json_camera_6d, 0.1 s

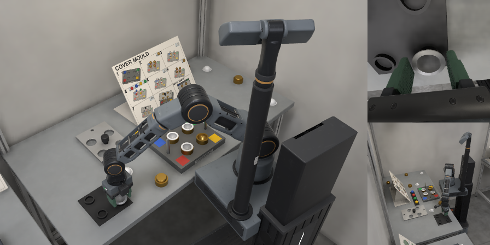R -237 276 1288, -1 76 65, 73 -44 53, 55. Base. Camera 1967, 1 -76 -65
{"arm": {"position": [-0.237, 0.276, 1.288], "rotation": [-0.687, -0.478, 0.547, 0.727, -0.437, 0.530], "gripper": 0.055}, "base": [0.000, 0.000, 0.000]}

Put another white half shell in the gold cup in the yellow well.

{"arm": {"position": [-0.237, 0.276, 1.288], "rotation": [-0.686, -0.479, 0.548, 0.727, -0.436, 0.530], "gripper": 0.052}, "base": [0.000, 0.000, 0.001]}
